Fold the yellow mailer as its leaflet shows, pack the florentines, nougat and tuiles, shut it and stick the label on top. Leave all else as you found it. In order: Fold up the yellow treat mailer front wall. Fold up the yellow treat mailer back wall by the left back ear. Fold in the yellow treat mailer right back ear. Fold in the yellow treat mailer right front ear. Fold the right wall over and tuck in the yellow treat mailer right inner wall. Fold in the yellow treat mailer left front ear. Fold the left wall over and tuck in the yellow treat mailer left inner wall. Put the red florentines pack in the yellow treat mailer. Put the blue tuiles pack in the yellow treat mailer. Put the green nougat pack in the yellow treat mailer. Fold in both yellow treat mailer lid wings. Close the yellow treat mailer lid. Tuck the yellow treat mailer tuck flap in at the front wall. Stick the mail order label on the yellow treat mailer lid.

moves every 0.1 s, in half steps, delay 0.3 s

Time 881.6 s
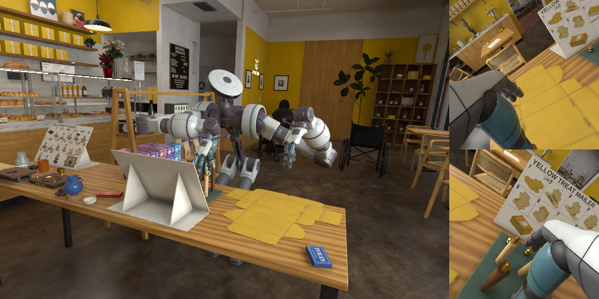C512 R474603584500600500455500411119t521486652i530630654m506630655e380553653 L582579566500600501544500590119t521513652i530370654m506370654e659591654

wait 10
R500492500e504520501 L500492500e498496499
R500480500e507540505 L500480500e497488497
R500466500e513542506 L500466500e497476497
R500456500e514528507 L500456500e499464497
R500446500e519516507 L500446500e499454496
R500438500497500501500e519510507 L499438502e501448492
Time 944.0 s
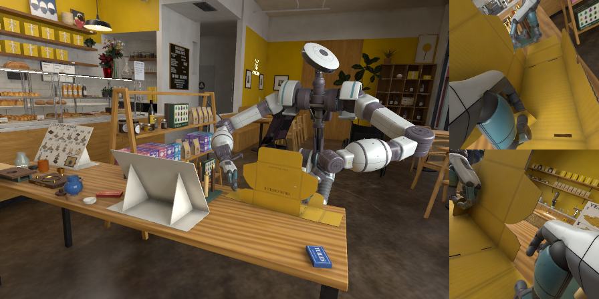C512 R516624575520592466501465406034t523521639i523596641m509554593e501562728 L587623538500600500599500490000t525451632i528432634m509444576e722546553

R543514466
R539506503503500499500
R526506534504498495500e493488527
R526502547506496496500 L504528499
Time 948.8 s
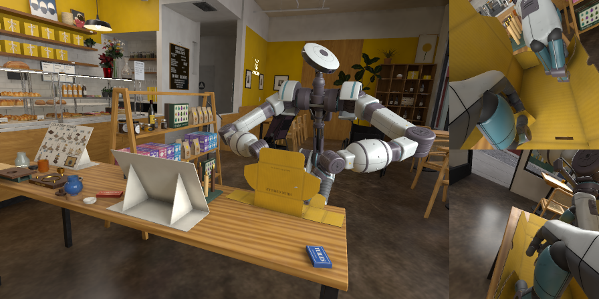C512 R575621574509599507578498438034t523521638i523596640m509554593e507567687 L587623538500600501600500491000t525452632i528433634m509444576e722546553

R409478519490526499500e469472578
R390496530489526494500e468472597
R388496531490528492500
R392498530490528492500
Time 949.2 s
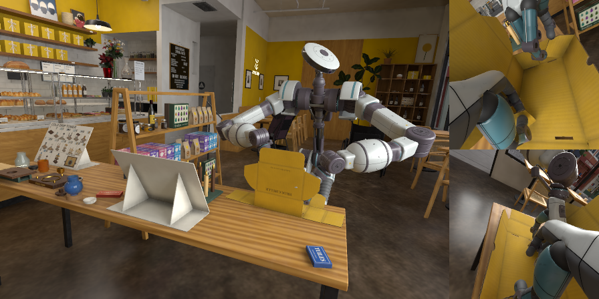C512 R566609573501600499566499425034t524521638i523596640m509554593e502561692 L588623538500600501600500490000t525452632i528433634m509444576e722546553

R393496528490526492500
R395508527492522493500
R398522526493518495500
R404540520496512499500
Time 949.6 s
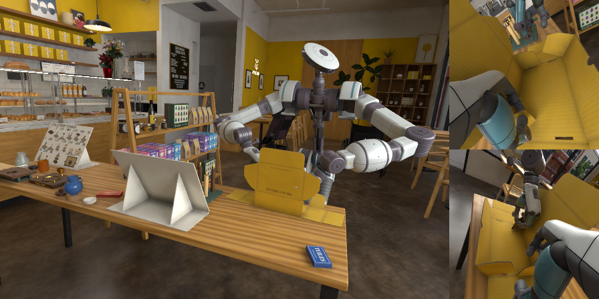C512 R544608579505599491550490414034t524521638i523596640m509554593e497556711 L587623538500600501600500491000t525452632i528433634m509444576e722546553

R410554515e499494527
R422564511e502502513
R435568509500500500500e506510506
R463570504e509520499
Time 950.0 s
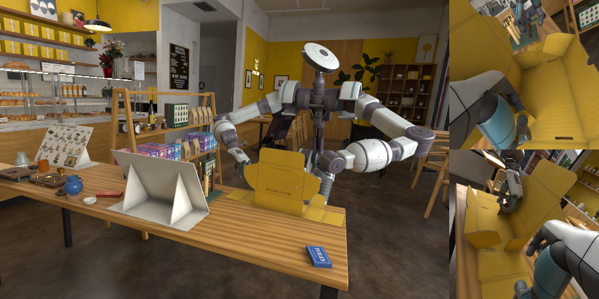C512 R524612584507599486540485410034t524521638i523596640m509554593e496553724 L587623538500600501600500491000t525452632i528433634m509444576e722546553

R481568500
R496546499
R499520497
hold
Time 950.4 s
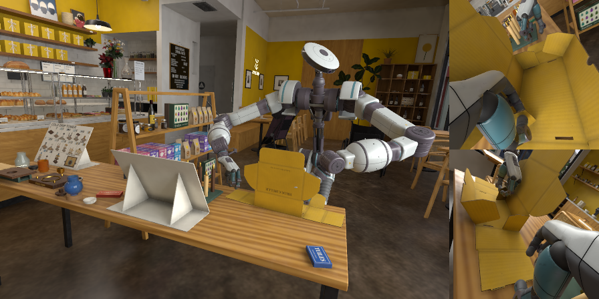C512 R514625586507599486540484410034t524521638i523596640m509554593e497554726 L587623538500600501600500491000t525452632i528433634m509444576e722546553

R499504497
hold
hold
R496504480
R495502465
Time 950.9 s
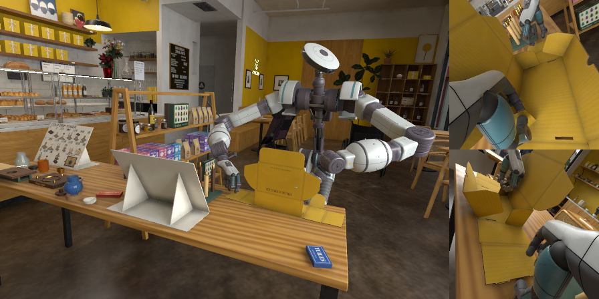C512 R513629586507599486540485410034t524521638i523596640m509554593e497557726 L587623538500600501600500491000t525452632i528433634m509444576e722546553

R497502467
hold
L501528504
hold
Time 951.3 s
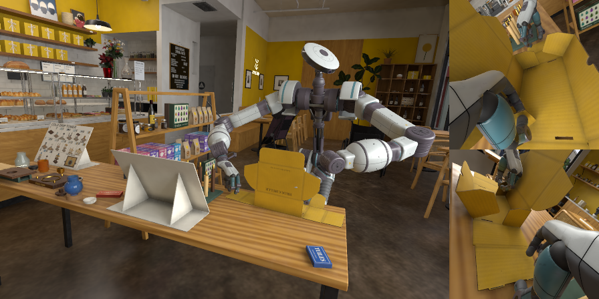C512 R513629582507599486540485410034t524521638i523596640m509554593e498558722 L587623538500600501600500491000t525452632i528433634m509444576e722546553

hold
hold
R499504497
R499508497
R499512497
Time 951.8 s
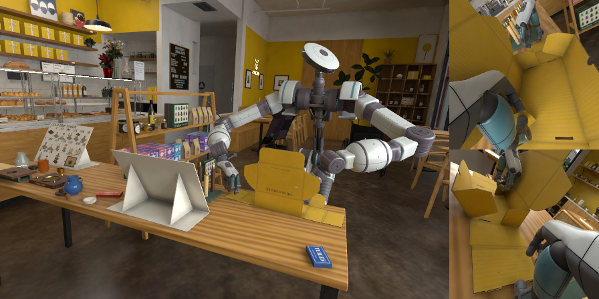C512 R513629581507599486540485410034t524521639i523596640m509554593e498558721 L587623538500600501600500491000t525452632i528433634m509444576e722546553

R499516497
R499516497
R498516499
R496514499
R499502497t499499501
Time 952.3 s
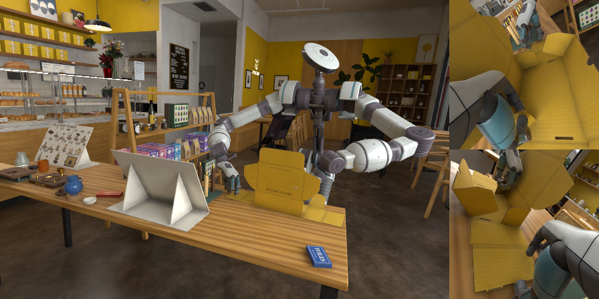C512 R513631581507599486540485410034t524521639i523596640m509554593e498559721 L587623538500600501600500491000t525452632i528433634m509444576e722546553

hold
R497502497
hold
hold
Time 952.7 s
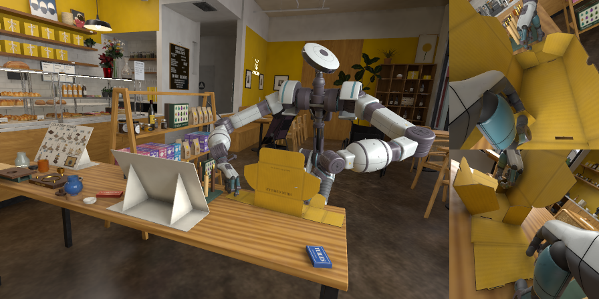C512 R513632582506599486540485410033t524522638i523596640m509554593e499560721 L587623538500600501600500490000t525452632i528433634m509444576e722546553

hold
R499506497t500499500
R499508496
R502510494
R505510493
R509508493
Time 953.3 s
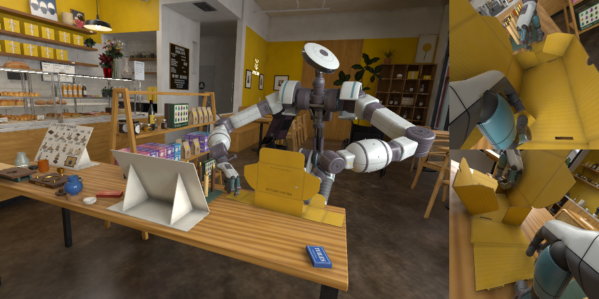C512 R513631582506599486540485410034t523521639i523596640m509554593e499559721 L587623538500600501600500490000t525452632i528433634m509444576e722546553

R511508491
R511508491t502500501
hold
hold
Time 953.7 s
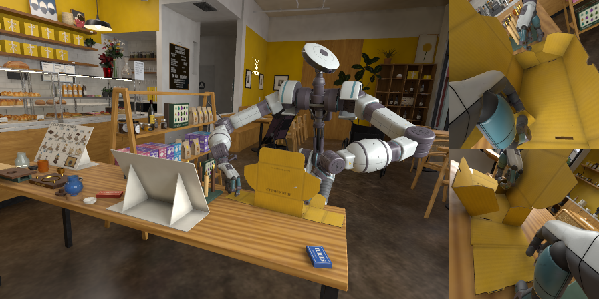C512 R514632581506599487540485410035t522520639i523596640m509554593e499560720 L587623538500600501600500490000t525452632i528433634m509444576e722546553

Rt504502500
R506510494t505502499
hold
R509510493t505503499
R511510491t505503499
R511506491499498497500t506503499
R511500491499496497500
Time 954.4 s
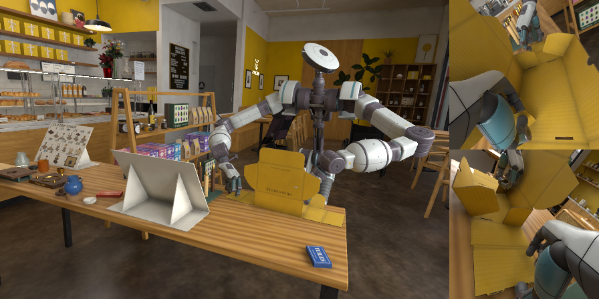C512 R514631581506599487540486410036t521519639i523596640m509554593e499560720 L587623538500600501600500491000t525452632i528433634m509444576e722546553

R511494491497496497500t506504499
R511486491495498496500t506504498
R513478492493498495500t506505498
R516468491492498493500t506506497
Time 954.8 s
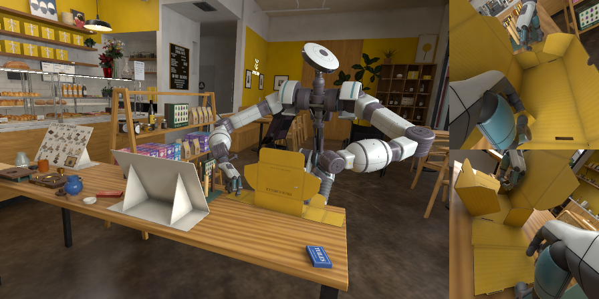C512 R515631581506599487543486411036t522518640i523596640m509554593e499560719 L587623538500600501600500491000t525452632i528433634m509444576e722546553

R521462488490496492500
R526460486488494492500t507507497
R531464483486492491500t507507497
R536468483487492489500t506506497
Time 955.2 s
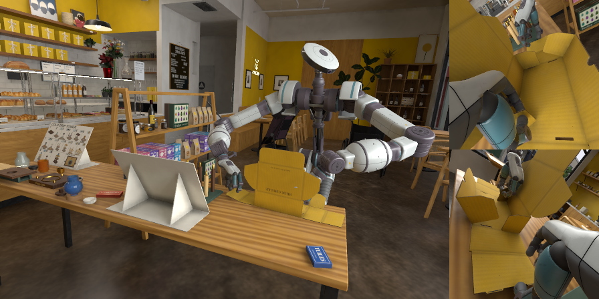C512 R515625580509598483545481413036t522518640i523596640m509554593e498559721 L587623538500600501600500491000t525452632i528433634m509444576e722546553

R531482483491494490500
R521498488t504503499 L501530504
R493514502499504497500t503501501 L501530504
R462526517504508501500t502500501e495490520
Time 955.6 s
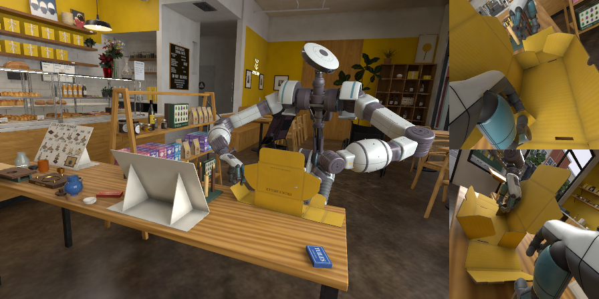C512 R520616578515596476549472418031t525524637i523596640m509554593e498559722 L587623538500600501600500491000t525452632i528433634m509444576e722546553

R450546521507512505500t501499502e494488517
R457558515511512506500t498497502
R477566507511510506500t496497502
R490560499511506506500t496497501
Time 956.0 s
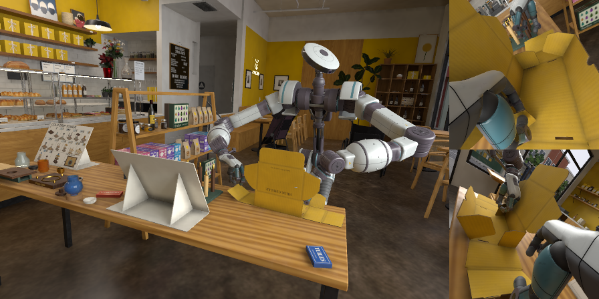C512 R517618580514596476547473416030t528524637i523596640m509554593e498559723 L587623538500600501600500490000t525452632i528433634m509444576e722546553

R505542493508504503500
R510520489504502501500
R515506486
R523504483
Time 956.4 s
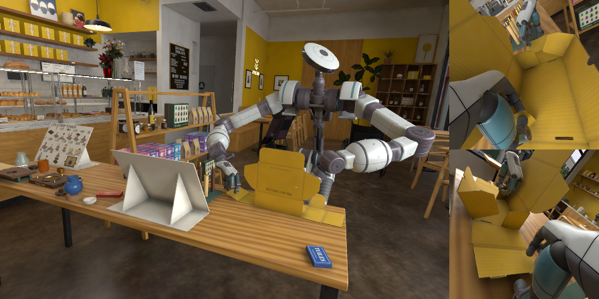C512 R513630582509598483543480412034t524521639i523596640m509554593e499560723 L587623538500600501600500491000t525452632i528433634m509444576e722546553

R523500483
R519496488
R511482491498498499500
R508470494494494498500
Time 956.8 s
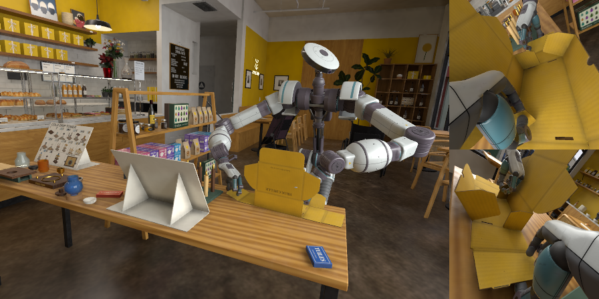C512 R517631580509598483542481411034t523520639i523596640m509554593e499561720 L587623538500600501600500491000t525452632i528433634m509444576e722546553

R508458496489486494500t499500500
R513452498486480491500
R516448497483474488500
R521446495482472485500t501501500e506510496
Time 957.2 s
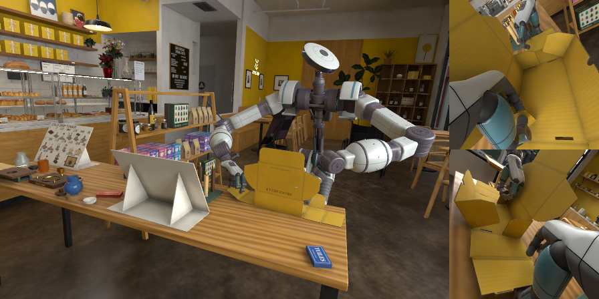C512 R519626578510598481545478413034t523520639i523596640m509554593e499561720 L587623538500600501600500491000t525452632i528433634m509444576e722546553

R527448497482470485500e508512490
R534452499484470486500e508514488
R544452494488470487500
R557450482493470489500
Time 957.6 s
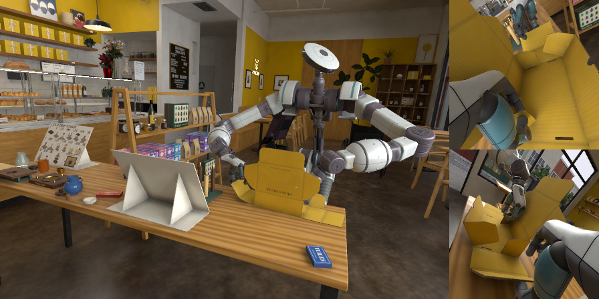C512 R524614578522593472557464426034t523520639i523596640m509554593e500562721 L587623538500600501600500491000t525452632i528433634m509444576e722546553

R566450468496470492500
R570460463498474493500
R573474460499480496500t501500500e509508437
R574486458501488498500e509506444
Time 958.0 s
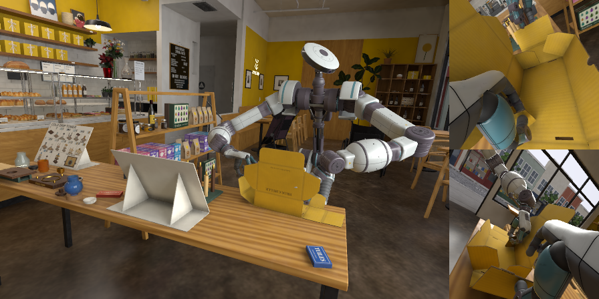C512 R535603576535589470568454443034t523521639i523596640m509554593e501565716 L587623538500600501600500491000t525452632i528433634m509444576e722546553

R569498458e512510453
R562508460e515516463
R520506486500500500500t501500500e505506487
R462496517501500503500e489488519
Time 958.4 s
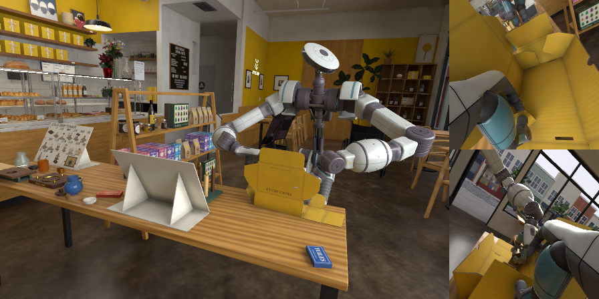C512 R550597568540588474573452452034t523521639i523596640m509554593e503566704 L587623538500600501600500491000t525452632i528433634m509444576e722546553

R415484543e476472545 L501528504
R401480553503500503500
R406488550
R417500545t499500500
